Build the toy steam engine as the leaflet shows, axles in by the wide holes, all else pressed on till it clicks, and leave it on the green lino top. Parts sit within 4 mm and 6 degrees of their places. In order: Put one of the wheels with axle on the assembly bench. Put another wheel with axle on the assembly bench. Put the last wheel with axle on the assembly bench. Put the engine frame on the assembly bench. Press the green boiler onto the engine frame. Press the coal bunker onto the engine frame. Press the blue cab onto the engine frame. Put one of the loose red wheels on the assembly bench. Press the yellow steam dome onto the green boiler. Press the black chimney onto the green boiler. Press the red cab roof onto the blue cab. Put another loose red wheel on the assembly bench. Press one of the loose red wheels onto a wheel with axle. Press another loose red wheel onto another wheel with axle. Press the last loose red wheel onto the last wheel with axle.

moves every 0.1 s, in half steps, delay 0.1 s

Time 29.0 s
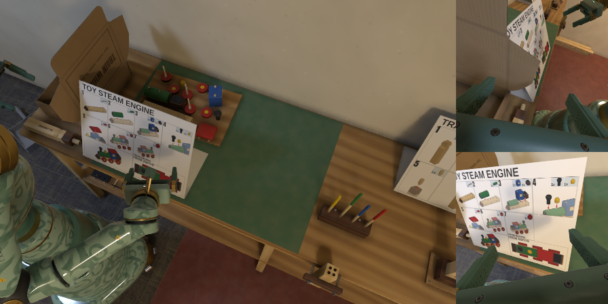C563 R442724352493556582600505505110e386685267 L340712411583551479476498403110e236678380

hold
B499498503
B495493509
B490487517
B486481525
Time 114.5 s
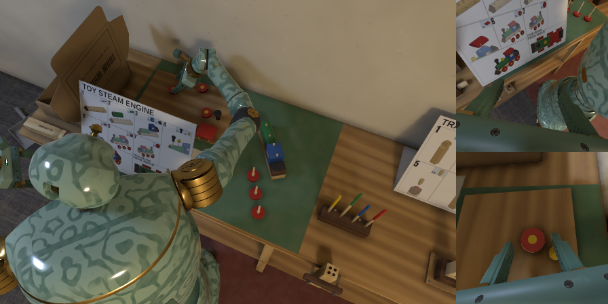C563 R443772465438578509516501599058e511728395 L365729355567571523533500406084e290706282

R482528503
R492516501
hold
hold
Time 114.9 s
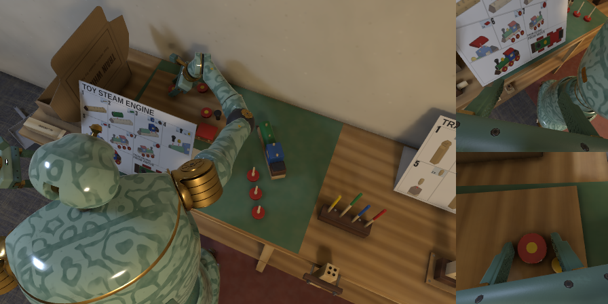C563 R440778465438578510516500599058e506731396 L365729355567571523533500406084e290706282

R499498498500500500460
R499498498500500500460
R499498498500500500460
R502498499500500500490
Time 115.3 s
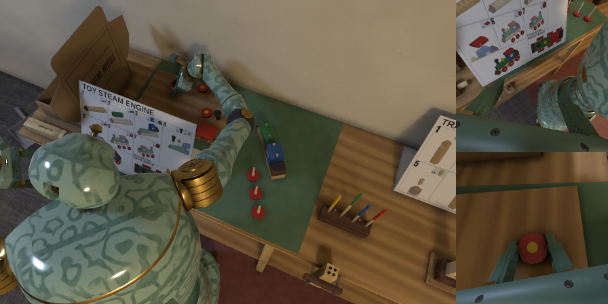C563 R440778465438578510516500599043e506731396 L365729355567571523533500406084e291706282

R502498499500500500490
R500498500500500500490
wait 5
R503480497501500504500
R509464495501502508500
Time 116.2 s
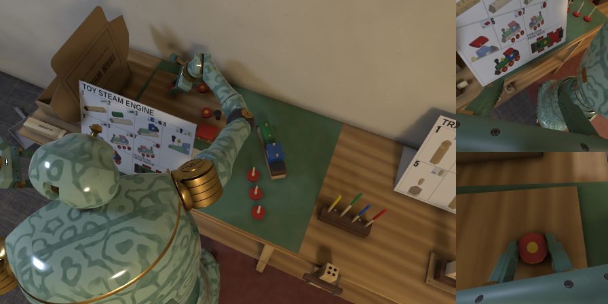C563 R439777465438578510516500599043e506731396 L365729355567571523533500406084e290706282

R517464489503508518500
R526472484504512528500
R541474472506512534500
R553472459508514533500
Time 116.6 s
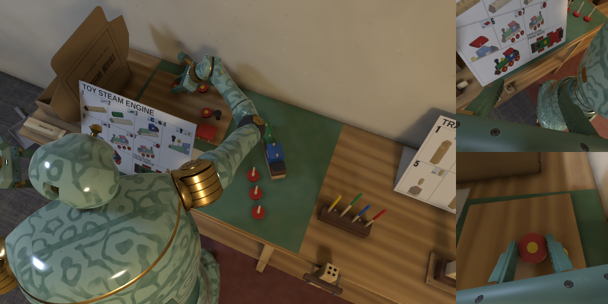C563 R444770462428567516522501597043e515732391 L365729355567570523533500406084e291706282

R565468446509516529500
R572466436507516523500
R568470436504514516500
R560474439502512510500
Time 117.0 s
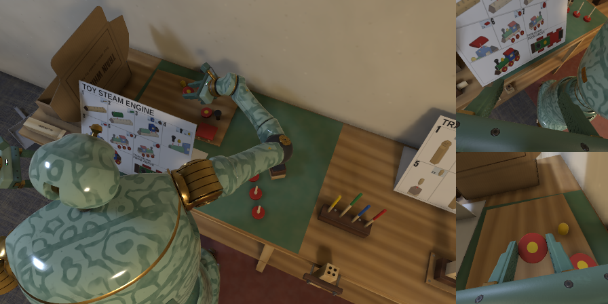C563 R458763450419551529534500594043e534732373 L365729355567570523533500406084e290706282

R556476438502510506500e555466426
R559476435501508502500e540494414
R564476431497508499500e530508403
R568476425497510497500
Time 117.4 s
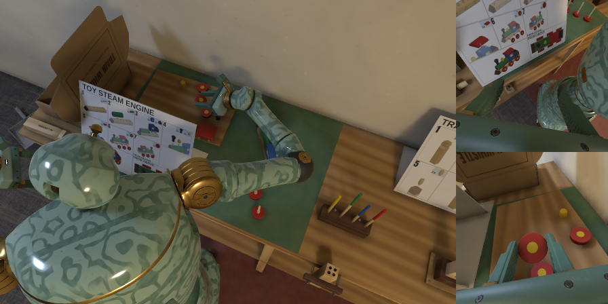C563 R471758437420549536541500591043e547726355 L365729355567570523533500406084e290706282

R571476422497510493500
R574476419495508491500
R573478417492508490500
R572480418493508488500
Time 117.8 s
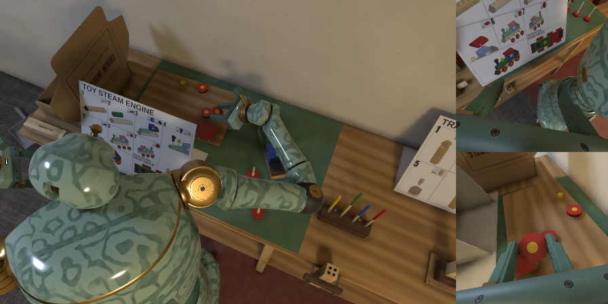C563 R486752419426554540548500588043e551726332 L365729355567570523533500406084e291706282

R572480417493508488500
R573484415491508488500e477502404
R571488411491508488500e463518407
R569494410491510488500e457514409
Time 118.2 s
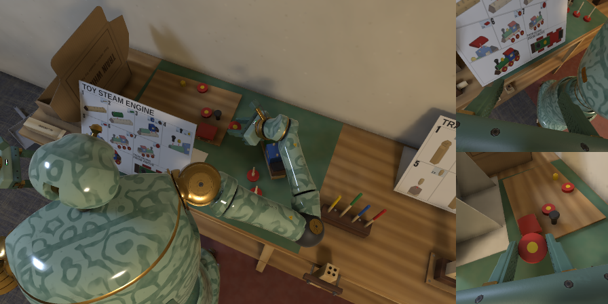C563 R502748401434562542554500584043e548725310 L365729355567570523533500406084e291706282

R569500410489510489500e453516420
R569506410489510489500e448516425
R566514409492510490500e445508427
R564522408492510490500e443500429
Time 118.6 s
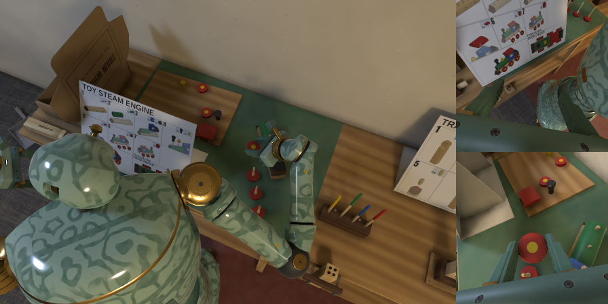C563 R517748382443570543560500580043e538728291 L365729355567571523533500406084e290706282

R563528406491510493500e444496438
R559536407492510495500e443498445
R553544409493510494500e441500452
R550552411493510494500
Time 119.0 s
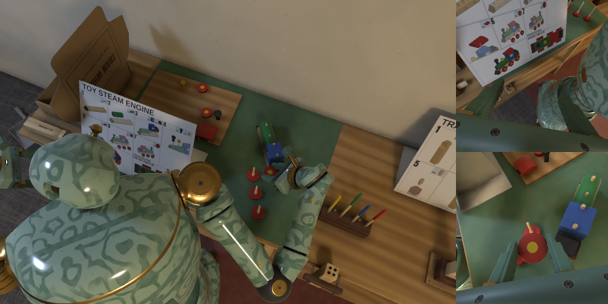C563 R530754362450575544566500575043e525729277 L365729355567571523533500406084e290706282

R546558412494510496500e446500465
R541566416495512498500e448510475
R534570425497510499500e456508480
R524564444497506499500
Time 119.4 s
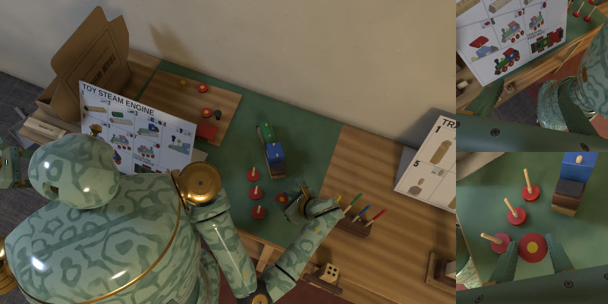C563 R539767344456577546572500569043e513729269 L365729355567570523533500406084e291706282

R514554465497506499500
R506540483
R502528493499500498517
R499514498
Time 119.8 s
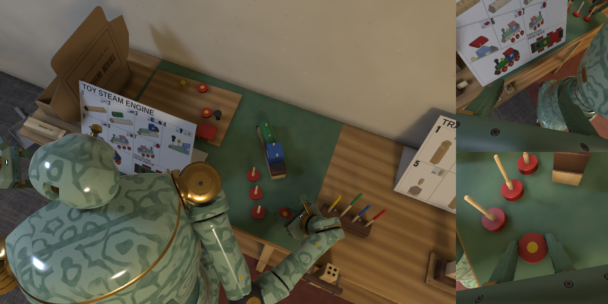C563 R542778337457577547574500567043e508730267 L365729355567571523533500406084e290706282

R500504500
hold
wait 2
R507480495
R507458495
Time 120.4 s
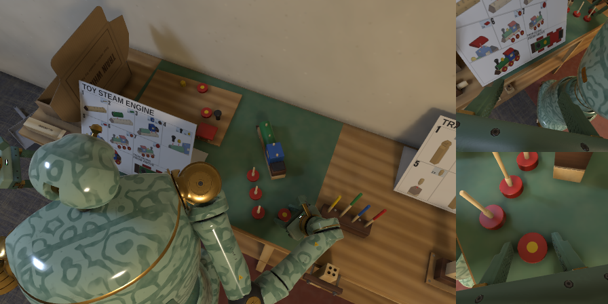C563 R542779337458578546574500567060e508731267 L365729355567571523533500406084e290706282

R491446521500498500500e511490500
R472440551500496500480e517504511
R460440571501496502500e523510517
R454442577501494502500e531518527
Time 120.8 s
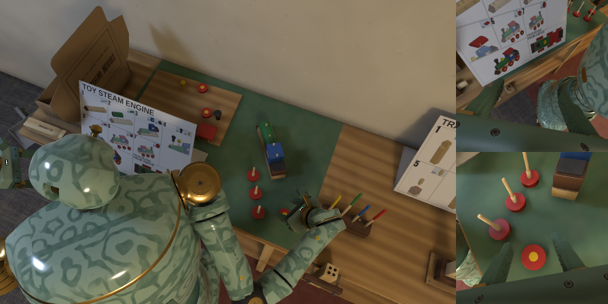C563 R540768342457578545573500568060e510729267 L365729355567571523533500406084e290706282

R454446582
R453452586503494501500
R451456587503494501500
R450460589501494502500
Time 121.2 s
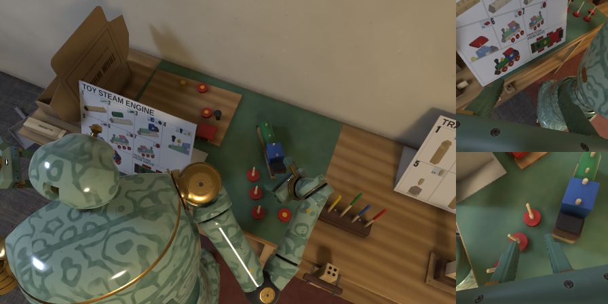C563 R530757360455578544570501571040e519733275 L365729355567571523533500406084e291706282

R451466591501494502500e560530584
R451470591503494501500
R450476594502494499500
R450482594502494499500
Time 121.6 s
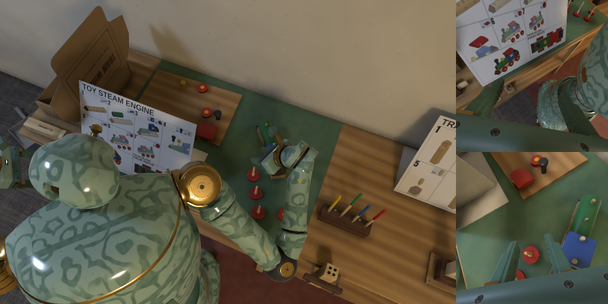C563 R518749379453578541567501575040e532738292 L365729355567571523533500406084e291706282

R450488594503494501500
R451492596501496502500e531508610
R449498596500496500500
R446502595502494499500
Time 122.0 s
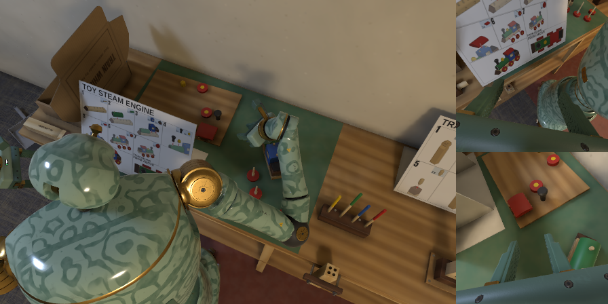C563 R507747400451578539563501577040e542739316 L365729355567571523533500406084e291706282

R445506591503494501500
R444510590503496501500
R441514588502496499500
R439516587502496499500e491484595
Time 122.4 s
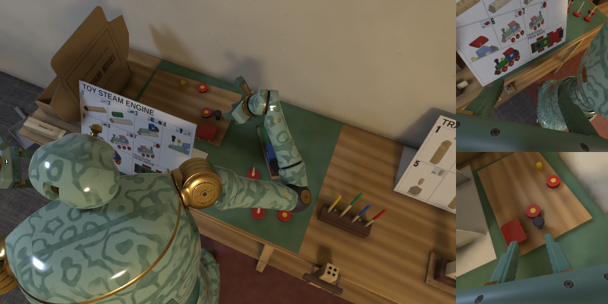C563 R495748420449578537560501580040e545736339 L365729355567571523533500406084e291706282

R436520586503494501500e481486592
R436522584501494502500e477482588
R437524582503496501500e468486585
R434528580503496501500e454502582
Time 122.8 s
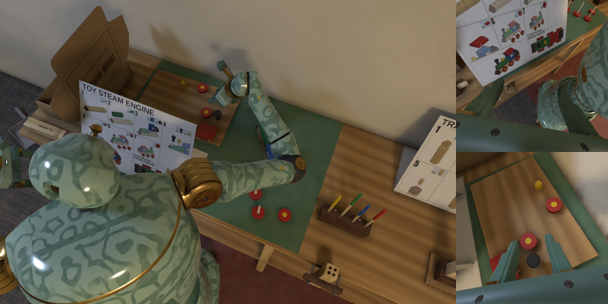C563 R481752439448578534556501583040e542731360 L365729355567571523533500406084e290706282

R434530580503496501500e440516578
R432530579503496501500e427524572
R433530572503496501500e422524566
R439530564502496499500e425518556
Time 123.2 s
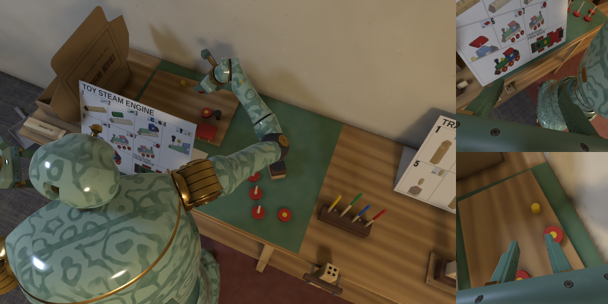C563 R467759457447578533554501584040e530733377 L365729355567571523533500406084e290706282

R452524548500496500500
R467516532
R483510513
R494504502
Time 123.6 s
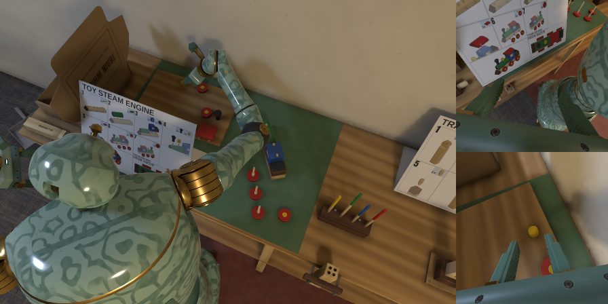C563 R457764468446578531552502586040e517735387 L365729355567571523533500406084e291706282

R500500500502500499500
R500500500
hold
hold
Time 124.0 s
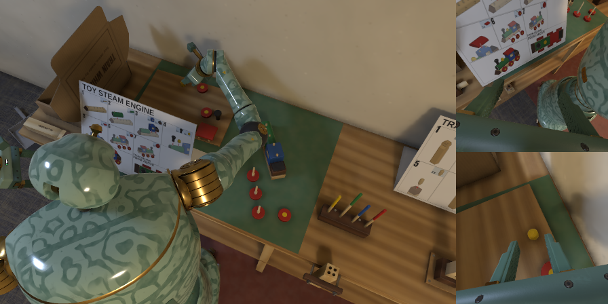C563 R456764468446578532552501586040e516736387 L365729355567571523533500406084e291706282

R491514505
R481532511
R471544515
R470548516
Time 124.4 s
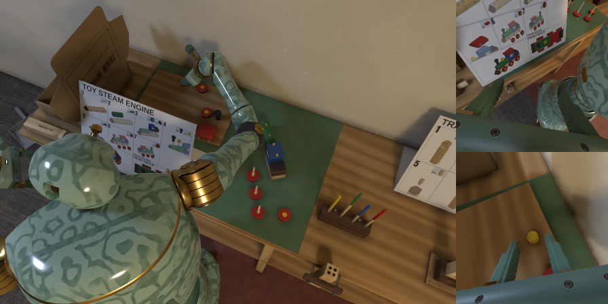C563 R453769470446578532552501586040e514737388 L365729355567571523533500406084e290706282

R477540513
R484528508
R493514503
hold
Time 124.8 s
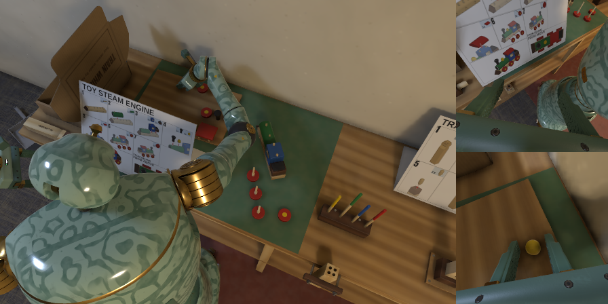C563 R449777473446578531551501586040e507740390 L365729355567571523533500406084e290706282

R500498500
R500498500500500500460
hold
hold
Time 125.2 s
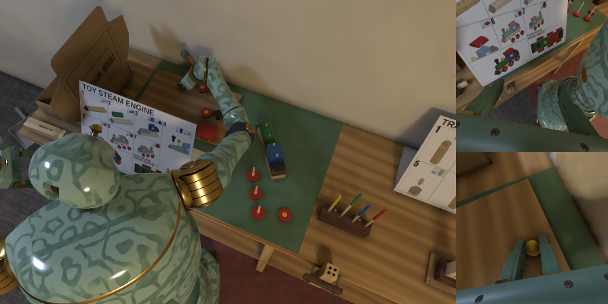C563 R448778473446578532551501586021e507740390 L365729355567571523533500406084e291706282

hold
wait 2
R504478499
R513458495500502500500
R540448483500506500500e541490484
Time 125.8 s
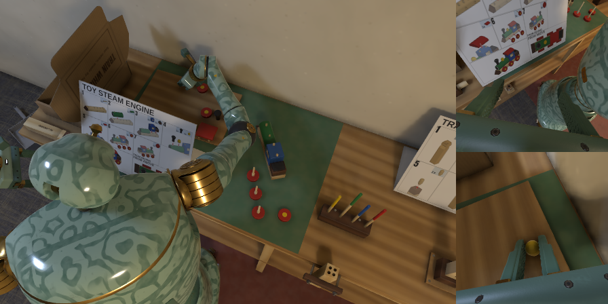C563 R449776473446578532552501586021e507739390 L365729355567571523533500406084e290706282

R566446471501510502500
R581450461499512503500
R587454452498514501500
R588462443498514501500
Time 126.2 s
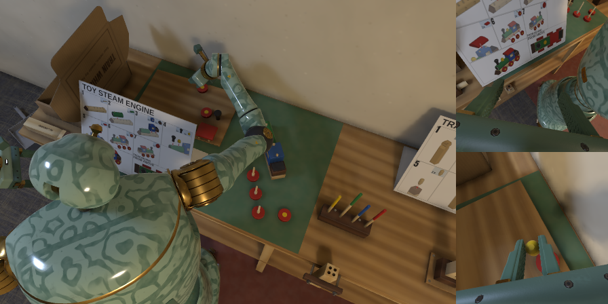C563 R464763466449578537559501581021e520736384 L365729355567570523533500406084e291706282

R586470438498514501500e578478430
R581480431500516500500e570484420
R578490424500516500500e560494409
R572500419498516501500e542510403
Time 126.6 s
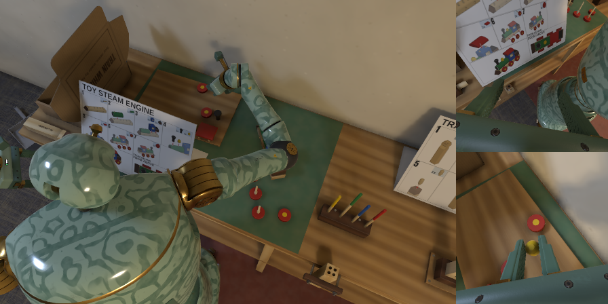C563 R482757452453577543568500573021e538732368 L365729355567570523533500406084e290706282

R572508418497516499500e527524400
R573510417497516499500
R573508417497516499500
R576506418497516499500
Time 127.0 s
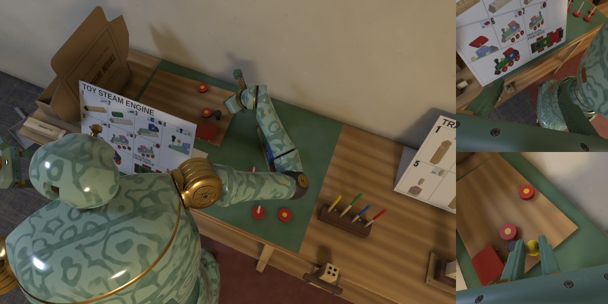C563 R497758434459577548576501565021e544737346 L365729355567570523533500406084e290706282

R579504419498514501500
R579504419500514500500
R579504421499514498500
R575502427497514499500e480502413
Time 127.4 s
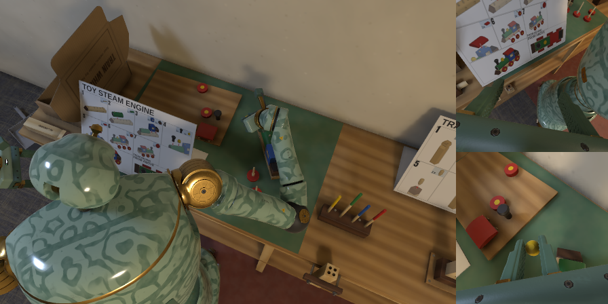C563 R514759417464577553583500556021e543740323 L365729355567570523533500406084e290706282

R569500433498512501500
R553500448498508501500
R538500464499506498500
R519502482
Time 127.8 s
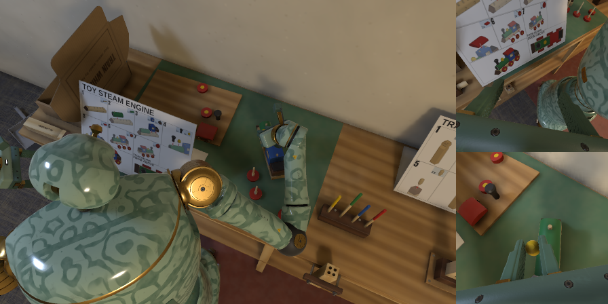C563 R527758404468578555587501549021e539739307 L365729355567570523533500406084e290706282

R507500495
hold
hold
R508502503
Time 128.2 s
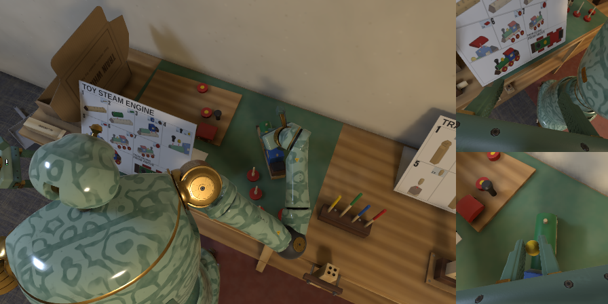C563 R529758403469578555587500549021e539739304 L365729355567571523533500406084e290706282

R514504510
R517504511
R514504510
R508504503
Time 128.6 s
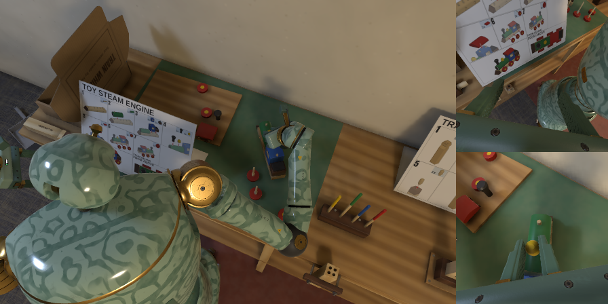C563 R531759405469578555587500549021e540738306 L365729355567571523533500406084e290706282

R501504502
R500506500
R500508500
R499508498
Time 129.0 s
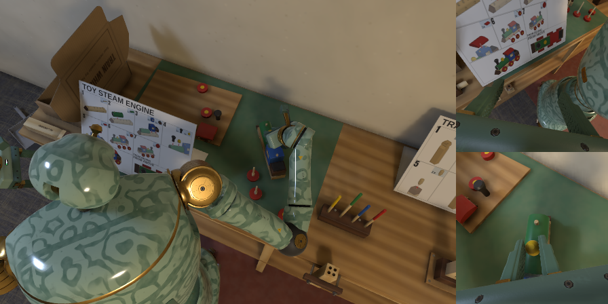C563 R532761405469578555587500549021e540739306 L365729355567571523533500406084e290706282

R501508497
R502506499
hold
R500500500
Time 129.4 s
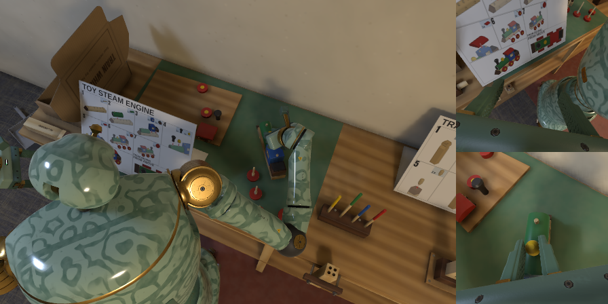C563 R532762405469578555587500549021e539739306 L365729355567571523533500406084e290706282

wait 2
R500506500
R500514500
R500516500
R502522499
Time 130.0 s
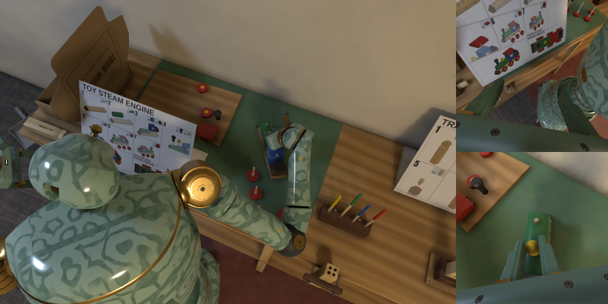C563 R532763405469577555587500549021e539740306 L365729355567570523533500406084e291706282

R500522500
R500516500
R500506500
R500496500496500501512
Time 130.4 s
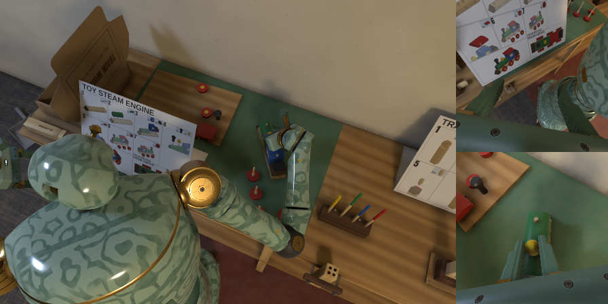C563 R532764405469577556587500549021e538740306 L365729355567570523533500406084e291706282

R500494500
hold
R499494498
hold
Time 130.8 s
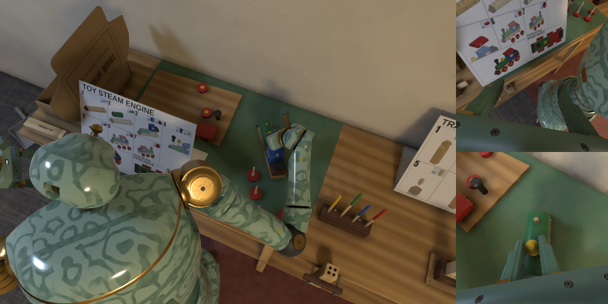C563 R532763405469577555587501548021e539740306 L365729355567571523533500406084e290706282

hold
hold
hold
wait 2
R502482493e499500498
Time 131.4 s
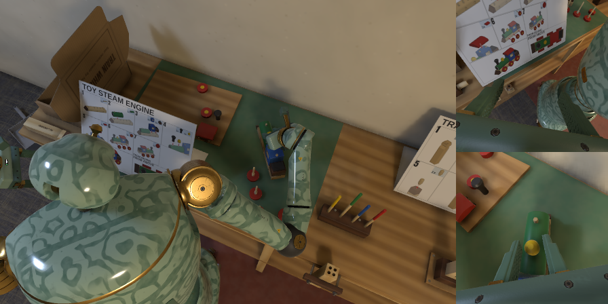C563 R532763405469578555587501549033e539739306 L365729355567571523533500406084e290706282

R498466490500498500500
R468476512497492499500
R433492538494486496500
R415498551494484496500
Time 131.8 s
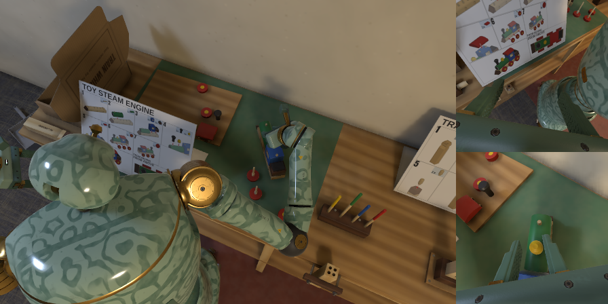C563 R531758404468578554587501550033e541738308 L365729355567571523533500406084e291706282

R409496549494484496515
R407494548494484496500
R407492548494484496500
R413494546494484496500
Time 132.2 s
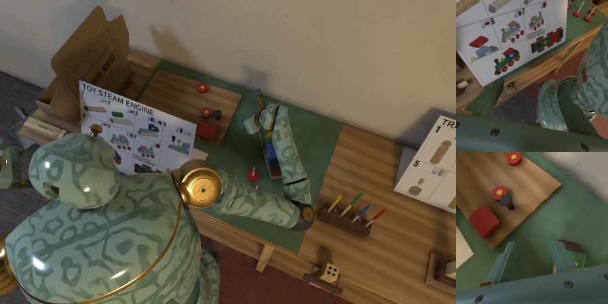C563 R510758416465582545579501561048e546735325 L365729355567571523533500406084e290706282

R423498540496486495500
R441500531499490498500
R461498521500494500500
R480498510e496498523
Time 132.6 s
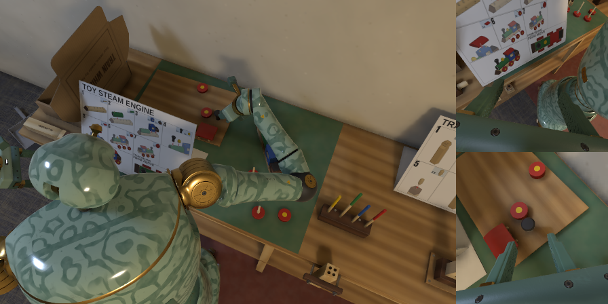C563 R493758425464585538573500569048e549729343 L365729355567571523533500406084e291706282

Re496506506
hold
R502498499500500500500
R500502500
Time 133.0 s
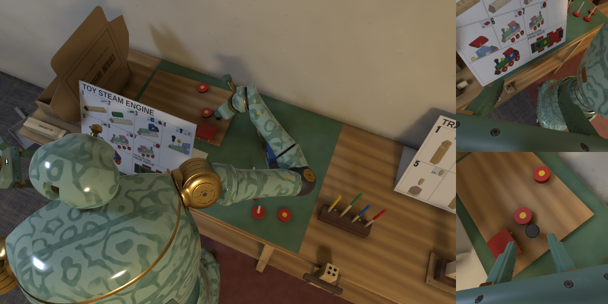C563 R491758426463585538572501569048e548729346 L365729355567571523533500406084e290706282

R492516507
R486532514
R482546520
R481550522
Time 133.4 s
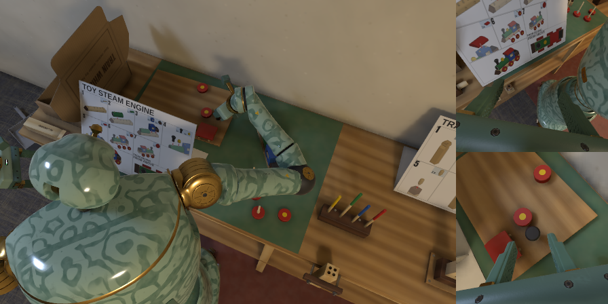C563 R489761428463585538572501569048e548729348 L365729355567571523533500406084e290706282

R483542517
R487530511
R493516505
R498504501
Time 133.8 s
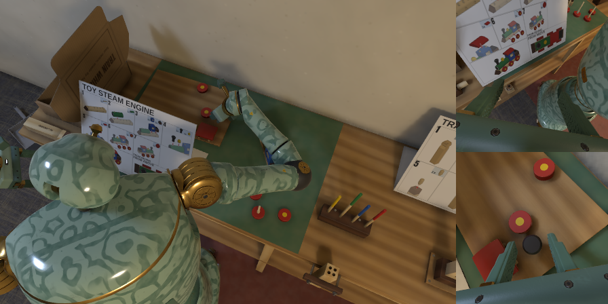C563 R485771432463585537572501569048e546731351 L365729355567571523533500406084e290706282

hold
R502498499500500500460
R500498500500500500460
R500500500500500500460
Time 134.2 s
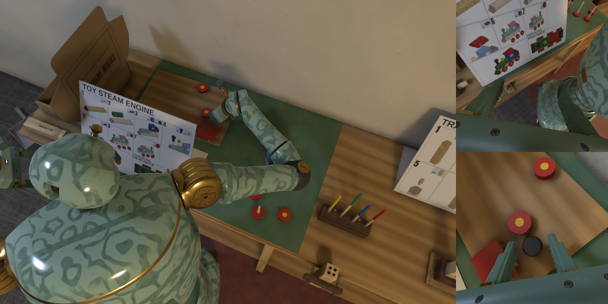C563 R485771432463585538572501569043e545732352 L365729355567571523533500406084e290706282

R500500500500500500490
R502500499500500500490
R500500500500500500490
R499500498
hold
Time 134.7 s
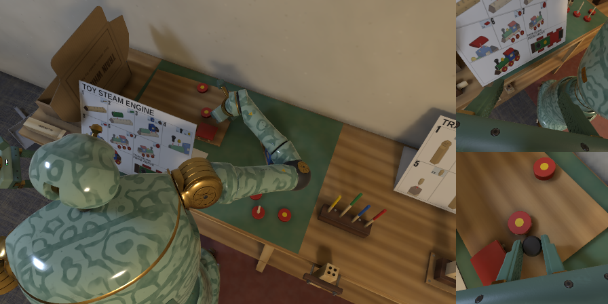C563 R485771432463585538572501569028e545731352 L365729355567571523533500406084e290706282

hold
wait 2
R506480498
R517464494
R545464483
